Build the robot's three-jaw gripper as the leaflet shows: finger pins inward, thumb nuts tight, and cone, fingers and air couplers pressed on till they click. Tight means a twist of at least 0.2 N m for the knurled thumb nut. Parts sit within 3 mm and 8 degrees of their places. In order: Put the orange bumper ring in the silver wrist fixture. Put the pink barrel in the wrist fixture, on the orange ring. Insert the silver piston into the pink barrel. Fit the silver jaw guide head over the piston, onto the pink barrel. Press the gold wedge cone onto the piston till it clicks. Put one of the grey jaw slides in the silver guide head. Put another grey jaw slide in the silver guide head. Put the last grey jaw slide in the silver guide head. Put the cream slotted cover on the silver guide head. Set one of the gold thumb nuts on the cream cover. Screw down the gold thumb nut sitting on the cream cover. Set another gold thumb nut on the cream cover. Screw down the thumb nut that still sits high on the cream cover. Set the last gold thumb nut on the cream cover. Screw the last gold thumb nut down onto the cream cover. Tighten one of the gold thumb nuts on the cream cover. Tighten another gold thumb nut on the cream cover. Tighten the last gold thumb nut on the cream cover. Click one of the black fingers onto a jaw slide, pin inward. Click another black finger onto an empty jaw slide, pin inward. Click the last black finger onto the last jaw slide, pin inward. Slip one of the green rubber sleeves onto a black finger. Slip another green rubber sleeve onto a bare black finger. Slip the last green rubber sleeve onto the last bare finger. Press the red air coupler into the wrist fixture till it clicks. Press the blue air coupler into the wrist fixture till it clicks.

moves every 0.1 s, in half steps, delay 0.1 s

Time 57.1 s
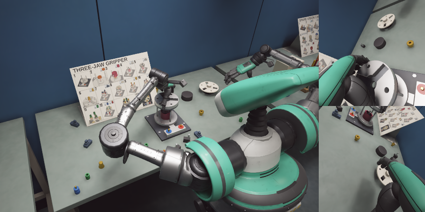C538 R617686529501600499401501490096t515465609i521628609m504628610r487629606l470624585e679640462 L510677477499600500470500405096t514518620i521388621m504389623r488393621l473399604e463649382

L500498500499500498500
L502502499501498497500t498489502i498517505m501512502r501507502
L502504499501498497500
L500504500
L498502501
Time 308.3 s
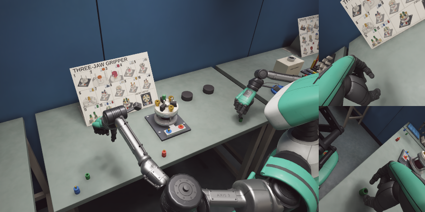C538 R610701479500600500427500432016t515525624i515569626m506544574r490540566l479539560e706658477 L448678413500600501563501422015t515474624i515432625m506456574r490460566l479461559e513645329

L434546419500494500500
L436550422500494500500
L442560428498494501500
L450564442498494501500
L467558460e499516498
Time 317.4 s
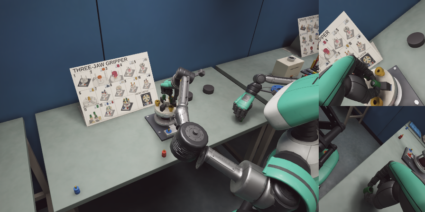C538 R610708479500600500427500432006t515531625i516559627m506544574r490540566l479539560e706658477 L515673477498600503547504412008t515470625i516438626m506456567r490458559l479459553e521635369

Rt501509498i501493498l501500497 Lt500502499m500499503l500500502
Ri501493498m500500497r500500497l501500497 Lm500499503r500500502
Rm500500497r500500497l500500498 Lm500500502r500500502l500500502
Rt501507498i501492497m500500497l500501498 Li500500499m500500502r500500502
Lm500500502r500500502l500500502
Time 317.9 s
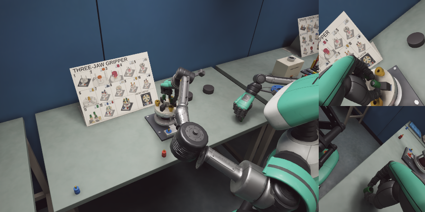C538 R610708479500600500427500432004t515532625i516558626m507544569r490540561l479539556e706658477 L515673477498600503547504412014t516473624i515433626m506455571r490458562l478459556e521635369

Ri501493498m500500498r500501498l500501499 Lm500500502r500500502
Lr500500502
Lm500501501l501500501
L500498500m500501501r500501501
L500486500m500501501r500501501l500501501
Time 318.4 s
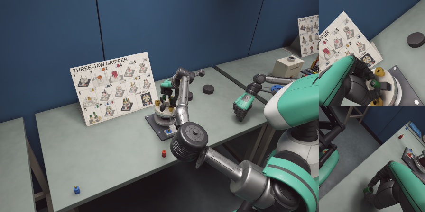C538 R610708479500600500427500432004t515532624i516557626m507544567r490541559l479540554e706658477 L515673477498600503547504412014t516473624i515433625m506456573r490459565l478460558e521635369

L501474497t500504500i500497500m500500501l500501501
L498462482498502504500
L498462463495506508500i500497500
L493482433491510515500
L488510408487512520500e478488421
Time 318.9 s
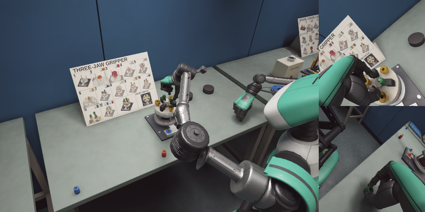C538 R610708479500600500427500432004t515532624i516557626m507544567r490541559l479540554e706658477 L515667473495600502545504411018t515477624i515430625m507456574r490460566l478461559e521633366

L485528395488512522500e478492410
L488538396489514524500
L489550398487514525500
L489554398486514523500
L488558401488512522500
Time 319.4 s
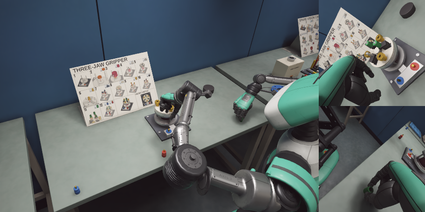C538 R610708479500600500427500432004t515532624i516557626m507544567r490541559l479540554e706658477 L511674448475597494534503406019t515477624i515430625m507456574r490460566l478461559e516633344

L489564405490512521500
L490570414491512520500e501532421
L492570424492510517500e505530430
L495560448494506513500e503526453
L498548471e502520477
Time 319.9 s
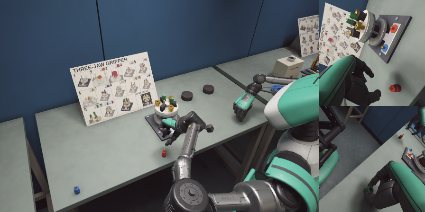C538 R610708479500600500427500432004t515532624i516557626m507544567r490541559l479540554e706658477 L507692423455589490523501403019t515477624i515430625m507456574r490460566l478461559e515641322

L498526489
R500500500
hold
hold
R497482499
R490464499 L502500499500502500500
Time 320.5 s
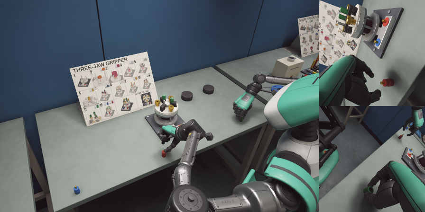C538 R610708479500600500427500432004t515532624i516557626m507544567r490541559l479540554e706658477 L506697420454588489523500403019t515477624i515430625m507456574r490460566l478461559e515643319

R467448497500506500500
R444440494499512498500 L500500500
R424436492499518498500
R414440491500520500500
R406446491501520502500e427482545
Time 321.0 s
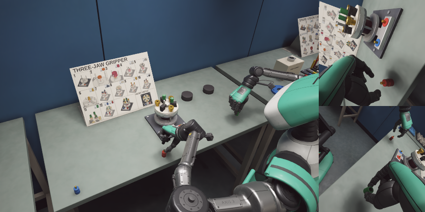C538 R600695479501600500422501437004t515532624i516557626m507544567r490541559l479540554e698657483 L506697420453588490522500402019t515477624i515430625m507456574r490460566l478461559e515643319

R405448490501520502500e421474539
R404450491500522500500e417470534
R404454491500522500500
R402456492501522502500
R401456490499522503500
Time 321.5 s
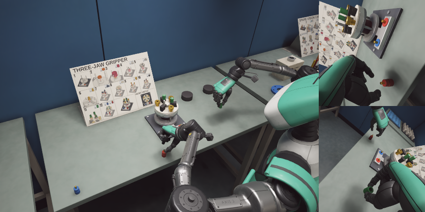C538 R575682476502600500412501453004t515532624i516557626m507544567r490541559l479540554e676651493 L506697420453588490522500402019t515477624i515430625m507456574r490460566l478461559e515643319

R401460490499522503500
R401462490501522502500
R399464491501522502500e407464493
R399466491501522502500e408464486
R397466492501522502500e410462479
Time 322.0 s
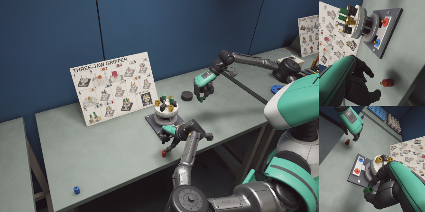C538 R552672474501600499405501469004t515532624i516557626m507544567r490541559l479540554e652643495 L506697420453588490522500402019t515477624i515430625m507456574r490460566l478461559e515643319

R397470492501522502500
R397472492501524502500
R397480492501524502500
R397486492502522503500
R406496494502520503500
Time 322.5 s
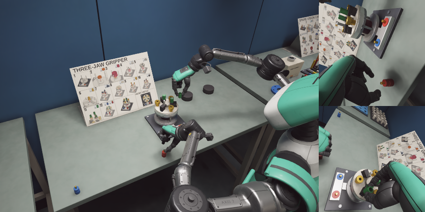C538 R522664472501600499400501491004t515532624i516557626m507544567r490541559l479540554e627635487 L506697420453588490522500402019t515477624i515430625m507456574r490460566l478461559e515643319

R433512496501516502500
R461522499501510502500
R485518503
R497506502
Rt502507498m500500499r499501500l500500499
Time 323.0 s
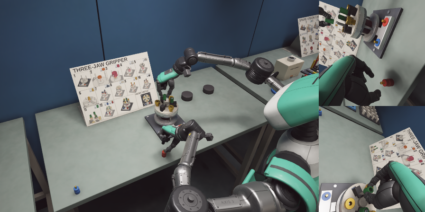C538 R506666470500600499400500503004t515532624i516557626m507544567r490541559l479540554e613635479 L506697420453588490522500402019t515477624i515430625m507456574r490460566l478461559e515643319

hold
R500500500
R500504500
R501508502
R501508502
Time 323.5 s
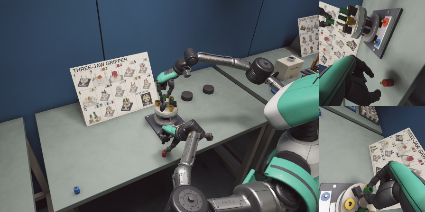C538 R506666470499600499400499503004t516532624i516557626m507544566r490542559l478540553e613635479 L506697420453588490522500402019t515477624i515430625m507456574r490460566l478461559e515643319

R500506500
R500506500
R500506500
R500506500e502492499
R500506500e502494499
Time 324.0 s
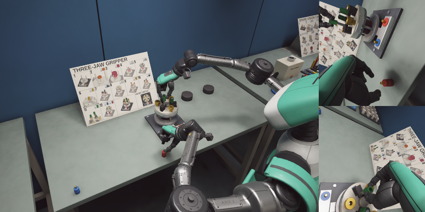C538 R506668471499600500400499503004t516532624i516557626m507544566r490542559l478540553e613636479 L506697420453588490522500402019t515477624i515430625m507456574r490460566l478461559e515643319

hold
hold
hold
R502508499t502512497i502488496 L500510500
R502518499t502518495i503483494m500500499r500500499 L500522500
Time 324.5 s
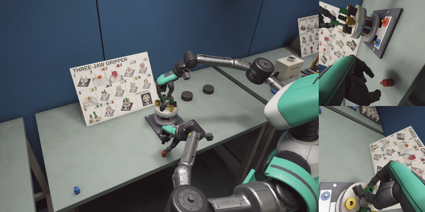C538 R506669471499600500400499503005t516532624i516558626m507544566r490542559l478540553e614636479 L506697420453588490522500402019t515477624i515430625m507456574r490460566l478461559e515643319

R502524499t502520494i503481493m500501498r500501498l500501499 L500532500
R500520500t501514496i502486495 L500534500
R500514500502502499500t501504499i501495499m500500501r500500501l501500500 L502532499
Rt500499500i500501500l500499501 L502526499
Rt500498500i500501500 L502516499
